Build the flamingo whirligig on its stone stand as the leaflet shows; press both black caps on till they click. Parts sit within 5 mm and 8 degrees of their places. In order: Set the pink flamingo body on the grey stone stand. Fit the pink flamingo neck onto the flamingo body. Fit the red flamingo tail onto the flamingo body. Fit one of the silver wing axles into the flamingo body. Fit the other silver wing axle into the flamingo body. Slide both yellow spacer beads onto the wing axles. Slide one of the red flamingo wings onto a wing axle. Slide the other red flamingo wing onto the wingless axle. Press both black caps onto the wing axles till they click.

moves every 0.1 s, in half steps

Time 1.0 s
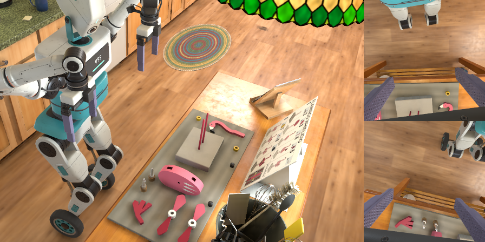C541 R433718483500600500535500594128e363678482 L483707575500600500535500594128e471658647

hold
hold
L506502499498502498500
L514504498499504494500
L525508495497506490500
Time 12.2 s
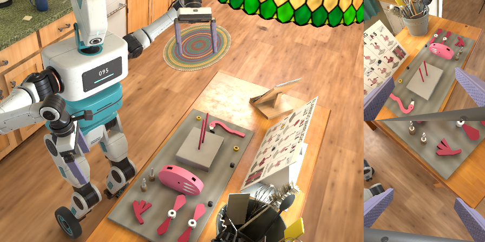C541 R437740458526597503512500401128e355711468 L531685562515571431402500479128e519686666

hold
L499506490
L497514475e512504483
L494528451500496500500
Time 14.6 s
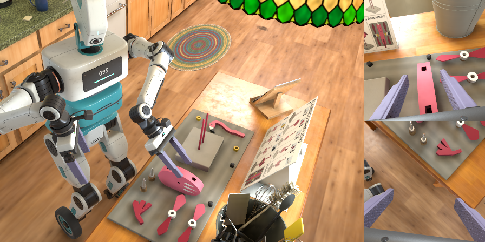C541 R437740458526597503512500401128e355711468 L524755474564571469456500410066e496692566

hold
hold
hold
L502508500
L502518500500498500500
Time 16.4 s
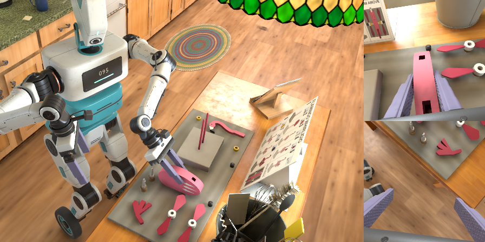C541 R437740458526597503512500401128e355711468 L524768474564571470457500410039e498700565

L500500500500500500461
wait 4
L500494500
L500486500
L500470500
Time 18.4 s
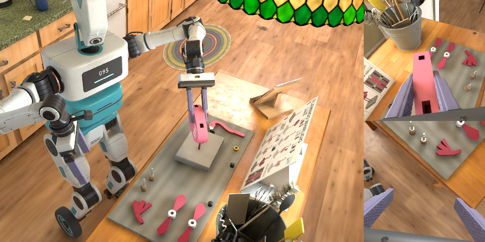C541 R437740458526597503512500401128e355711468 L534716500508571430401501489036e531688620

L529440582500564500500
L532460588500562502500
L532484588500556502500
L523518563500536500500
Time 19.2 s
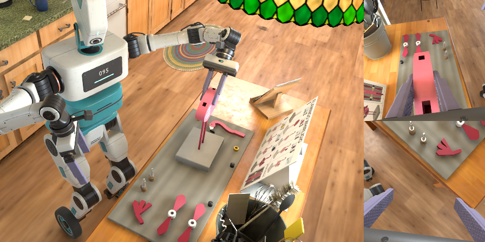C541 R437740458526597503512500401128e355711468 L542714523471571435409501541036e536700629

hold
hold
L500500500
L500500500
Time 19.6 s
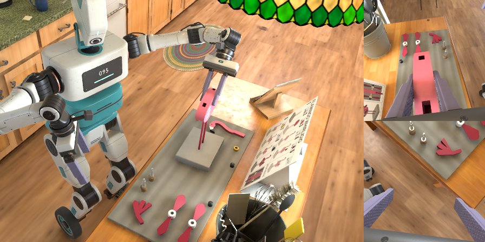C541 R437740458526597503512500401128e355711468 L542715523471571436409500541036e536700629

L500504500
L500508500498500500500
L500510500
L500510500
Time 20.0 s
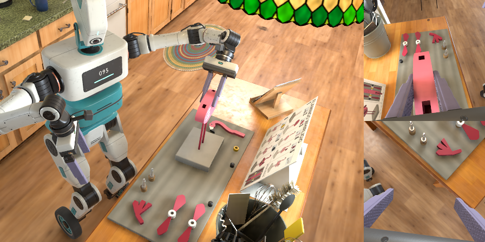C541 R437740458526597503512500401128e355711468 L542717523471571435409501541036e536701630

L500510500
L500510500
L500510500
L500510500
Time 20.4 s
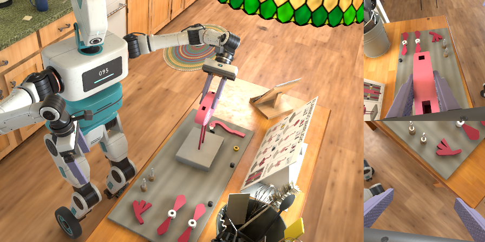C541 R437740458526597503512500401128e355711468 L542719523471571435409501541036e536702630

L500512500e499500506
L500512500e499498506
L500508500
L500508500
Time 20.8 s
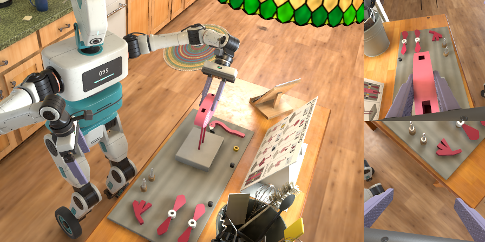C541 R437740458526597503512500401128e355711468 L542722523471571435409501541036e536702631

L500512500
L500512500
L500510502
L500510502
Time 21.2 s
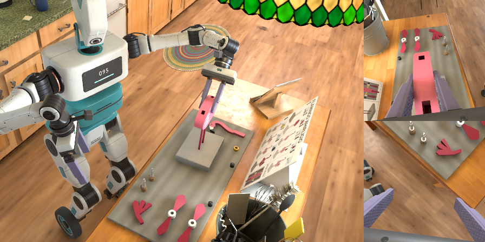C541 R437740458526597503512500401128e355711468 L542725523471571435409501541036e537704632

L500508500
hold
hold
L500502500500500500522
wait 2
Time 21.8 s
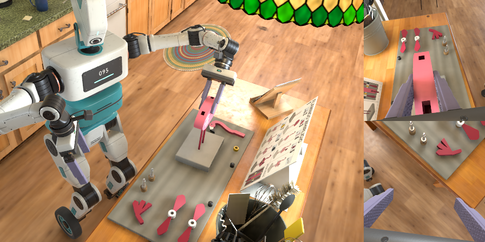C541 R437740458526597503512500401128e355711468 L542725523471570435409501541036e537704633

hold
hold
hold
L502496502
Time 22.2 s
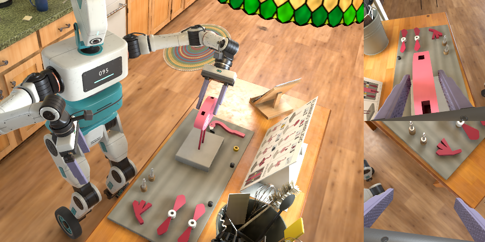C541 R437740458526597503512500401128e355711468 L542726523471571435409501541058e537704633

L505490509
L508478519
L513466530
L518460538
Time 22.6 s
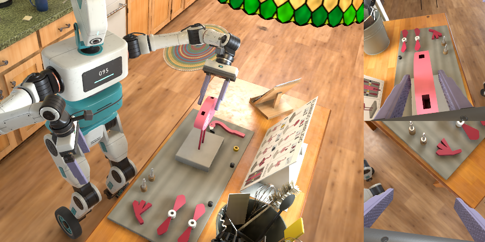C541 R437740458526597503512500401128e355711468 L544721527471570435409501541058e536703634

L519456542
L518460552500492500500
L516472574500478500500
L516494590500462500500
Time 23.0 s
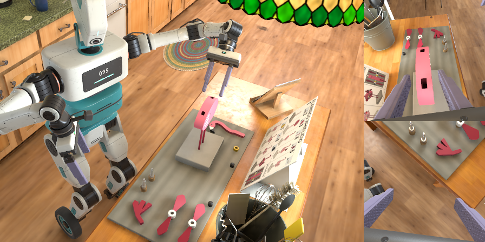C541 R437740458526597503512500401128e355711468 L548713539476570433406501534058e535702644

L518526589498448500500
L524556575498440500491
L534576558498438500500
L544584541498438500500
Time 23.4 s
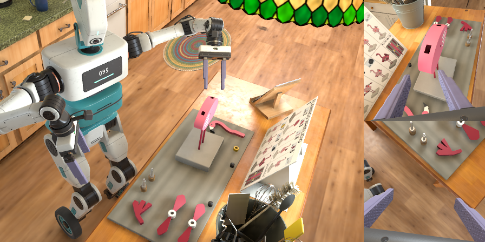C541 R437740458526597503512500401128e355711468 L553723556508569428400502491055e527711668

L553588526498438502500
L563586513498438502500
L568584504500438500500
L569582496500438500500e520496470
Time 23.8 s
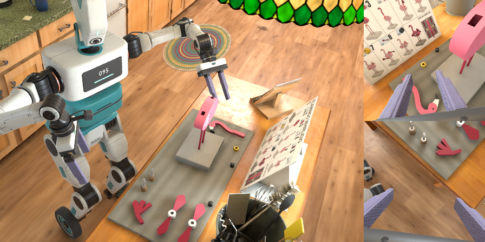C541 R437740458526597503512500401128e355711468 L565740560536568436412501452049e525715672

L569582492498436500500e530492449
L564582489496440498500e533494439
L554590488498452498500e532502435
L539580492500466498500e526514445
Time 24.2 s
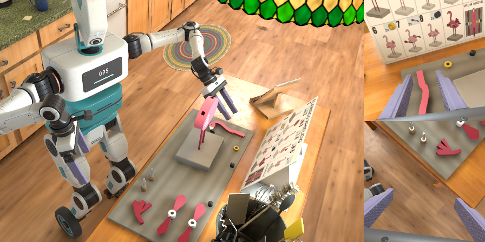C541 R437740458526597503512500401128e355711468 L580761557562567459444500417049e532715660

L521554496500482500500e513510471
L506528501e503504490
L502510500
hold
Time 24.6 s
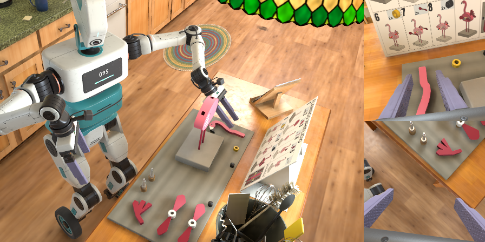C541 R437740458526597503512500401128e355712468 L582769557565567463451500413049e533717656

L500500500
hold
L500504500
L500512500
L500522500
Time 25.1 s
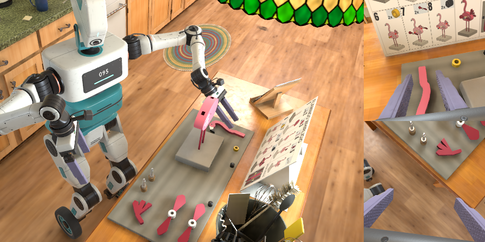C541 R437740458526597503512500401128e355711468 L582770557565567464451500413049e534717656

L500534500
L500540500502500500500
L500540502
L500534502
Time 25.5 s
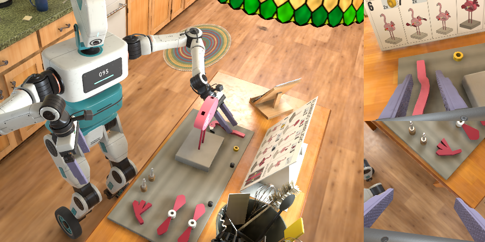C541 R437740458526597503512500401128e355711468 L582778557565567464451501413049e534719655

L500522500
L500512500
hold
hold
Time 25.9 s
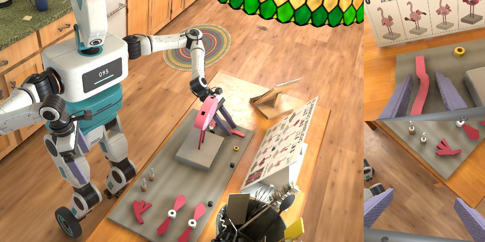C541 R437740458526597503512500401128e355711468 L582781557565567464451501413049e534720655

L500500500500500500460
L500500500500500500460
L500500500500500500460
hold
L500500500500500500461
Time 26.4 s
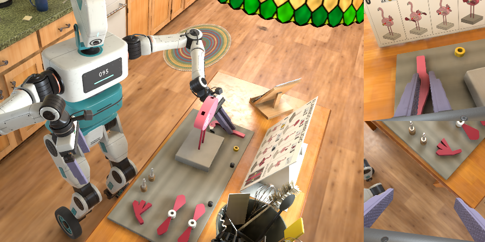C541 R437740458526597503512500401128e355711468 L582781557565567464451501413020e534721655

hold
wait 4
L500490500
L498476500
L498450500502504498500
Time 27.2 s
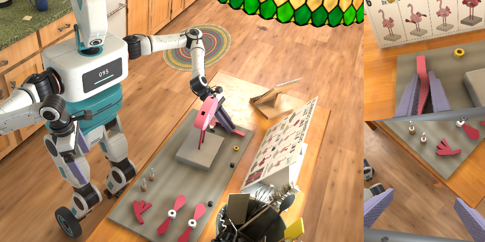C541 R437740458526597503512500401128e355711468 L582779557565567464451501413020e534720655

L496428498509510495500e496470504
L493414495521522488500
L489410493534536484500
L487420492538544480500
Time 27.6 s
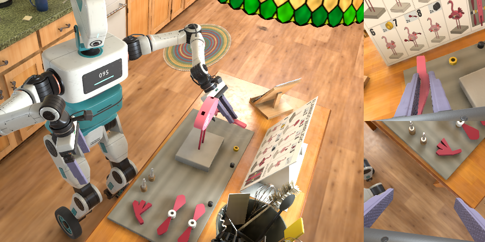C541 R437740458526597503512500401128e356712468 L581761556564568464438518424020e533713656

L489432493539544478500
L489438493541544478500
L487436490540544480500
L483436490540546480500
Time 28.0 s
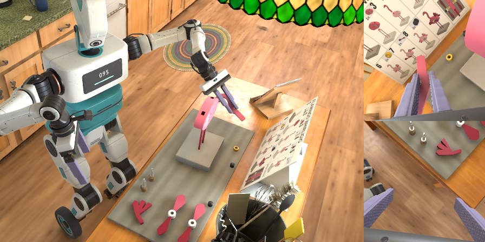C541 R437740458526597503512500401128e356712468 L578748555562569463424544453020e533707654

L483438492541544478500
L483438492539544478500e496460485
L485438490538544480500
L483438490540546480500
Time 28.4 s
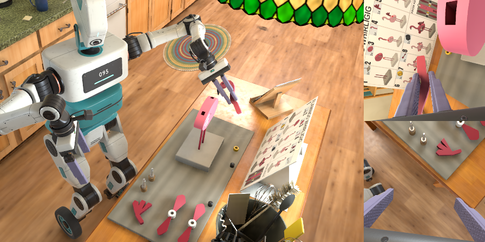C541 R437740458526597503512500401128e355711468 L574733553560571463424565501020e532699651

L481440490541544478500
L481440490539544478500
L479440490538544480500
L479438490540544480500
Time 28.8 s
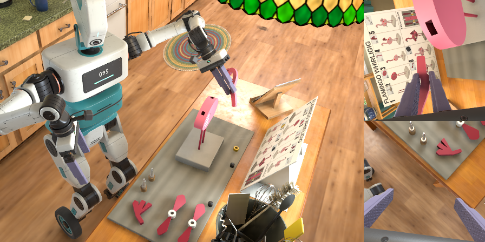C541 R437740458526597503512500401128e355711468 L570721551559572464440569540020e530692647

L479440490541544478500
L477440487541546478500
L475440487539546478500
L473442487539544478500
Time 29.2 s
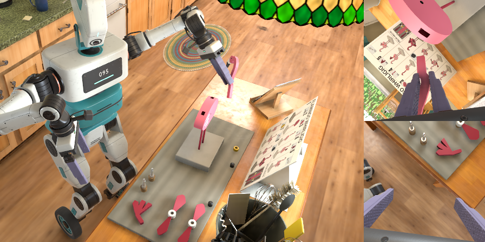C541 R437740458526597503512500401128e355711468 L565708548558574466470559575020e528685640

L474444485539544478500e479458469
L470446484541544478500
L466448484541544478500
L460452477539544478500
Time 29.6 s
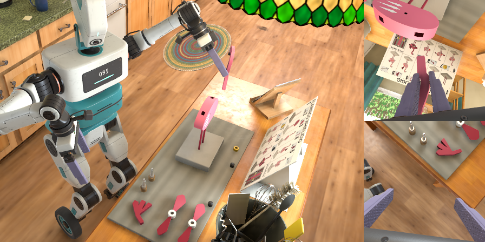C541 R437740458526597503512500401128e355711468 L558694544559574469511531595020e523676633

L455466475538542480500
L456510477532536484500
L464552480524528487500
L481556488515516494500
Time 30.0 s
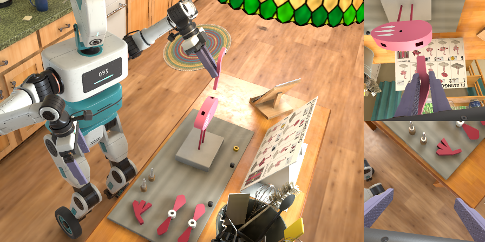C541 R437740458526597503512500401128e355711468 L549695539561574470539504592020e521673628

L494536495
L498516500
L500506502
L500502500500502500500
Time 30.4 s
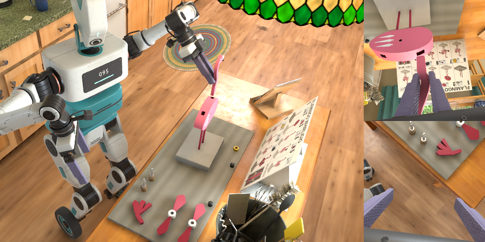C541 R437740458526597503512500401128e355711468 L548700539560574471542502591020e522675628

L500500500
hold
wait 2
L500502500
L502508500500498500500
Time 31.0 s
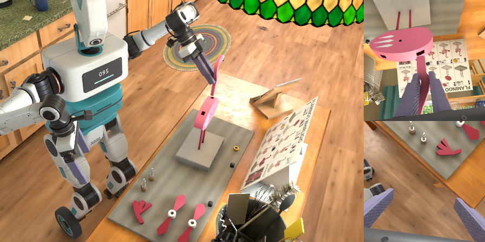C541 R437740458526597503512500401128e355711468 L548700539560574470542502591020e522675628

L502512500
L500512500
L500510500
L500510500
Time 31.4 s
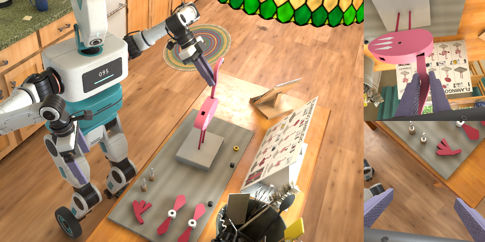C541 R437740458526597503512500401128e355711468 L548703539560574471542502591020e523676628

L500512498
L500512498
L500510500
L500510500
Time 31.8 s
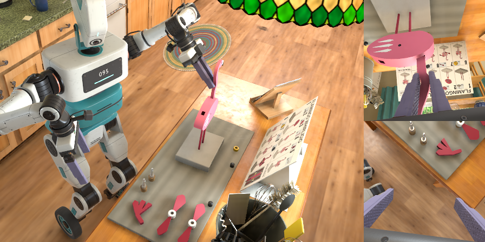C541 R437740458526597503512500401128e355711468 L548705539560574471542502591020e524677629

L500512500
L500512500e498498502
L500512500
L500510502
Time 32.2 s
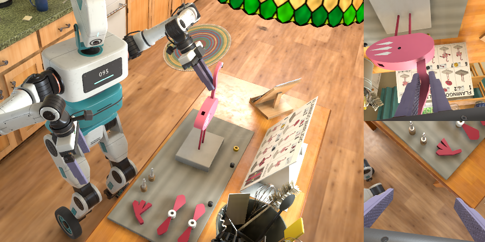C541 R437740458526597503512500401128e355711468 L548708539561574471542502591020e524677629

L500510500
L500512500
L500512500
L500512500
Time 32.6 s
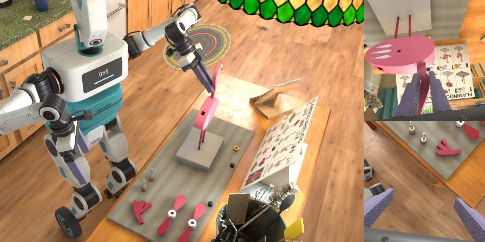C541 R437740458526597503512500401128e355711468 L548711539561574471542502591020e524678630

L500512500
L500512500
L500508500
L500504500
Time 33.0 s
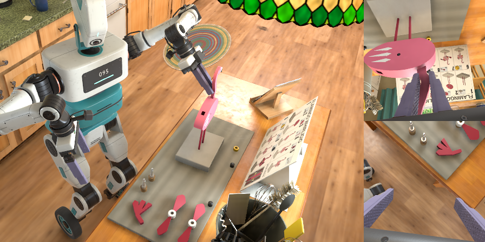C541 R437740458526597503512500401128e355711468 L548713539560574471542502591020e525679630

hold
hold
L500500500500500502521
hold
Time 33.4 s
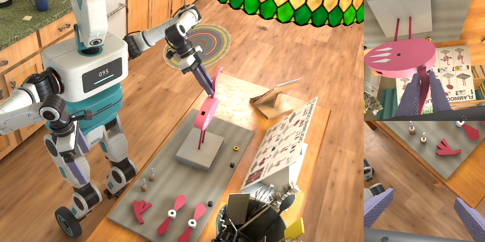C541 R437740458526597503512500401128e355711468 L548713539560575471542502591020e525679630

hold
hold
hold
R514504498498496502500 L496494502
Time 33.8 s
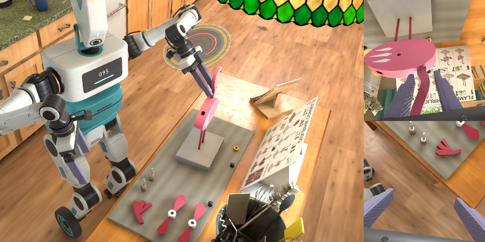C541 R438740458526597503512500401128e355711468 L548713539560575471542502591041e525679630

R533510496496492504500 L491488505
R549516494489478509500 L481478510
R557518490480460514500 L472468515
R558518488474450515500 L470472535
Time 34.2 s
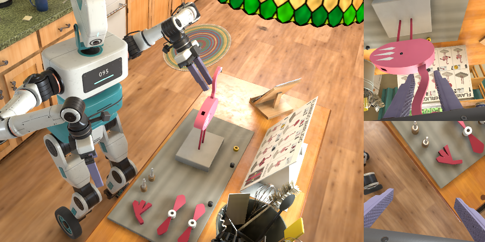C541 R448743457518598498534492406128e367710465 L543708542560575471542502591041e524677631

R556518488472448517470 L473490559
R554516488472446517500 L493528578
R556516488472446517500 L518566585502498500500
R556518486472446517500 L533590582e518564589
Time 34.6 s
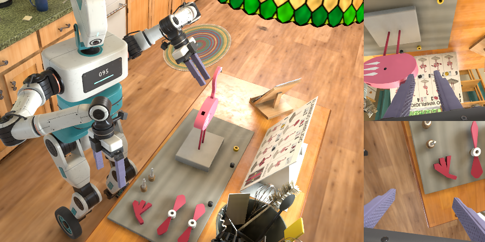C541 R460747454509598482570481431109e382707465 L544716558561574471541502591041e526682644

R556520486472446517500 L537594579e510570590
R556520486472448517500 L536590573
R556520486472448517500 L533584566
R554524486472446517500 L524566551
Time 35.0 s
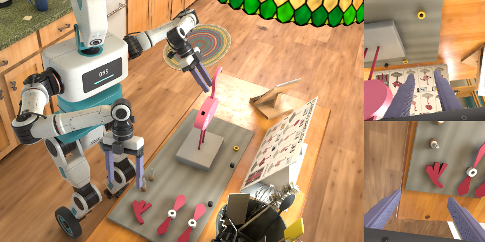C541 R473752451506594465593482469098e395706467 L551735574560574471541502591041e527699663

R554526488472446517500 L516542532500500500500
R552530488472446517500e527502507 L508520515
R548536489472446517500e523502507
R541548491474450515500
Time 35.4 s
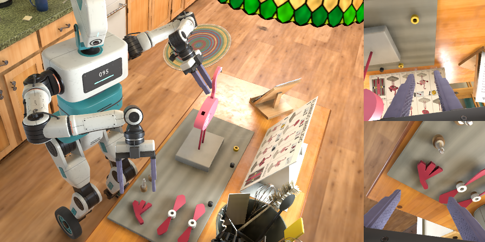C541 R484759448512586450599493512098e402707468 L553739577560574471541502591041e526705668

R535558492478458514500
R523552497485472508500
R510536499 L500500500
R500516500
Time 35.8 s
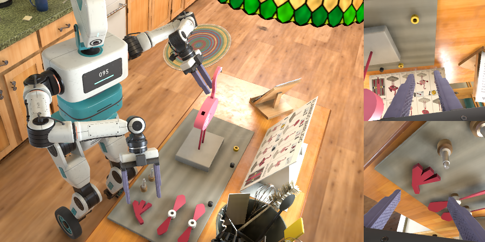C541 R488768448516582444596501528098e404711468 L553739576560574471541502591041e526705668

R498506500
hold
hold
R500508500
